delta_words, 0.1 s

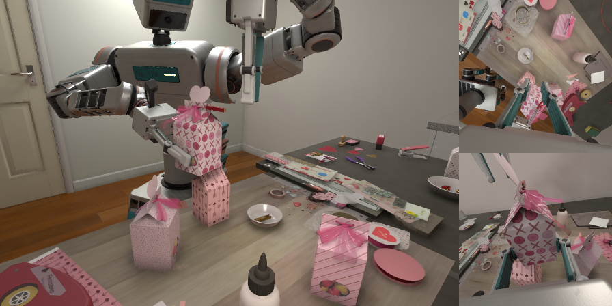R -65 190 532, 74 34 -57, -61 0 -79, 71. L 44 55 511, 0 100 0, -34 0 -94, 30. Camera 1133, 1 33 94, 100 -3 0

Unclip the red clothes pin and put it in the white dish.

R right 0 tipaway 0 close 2 L left 6 near 3 cw 16
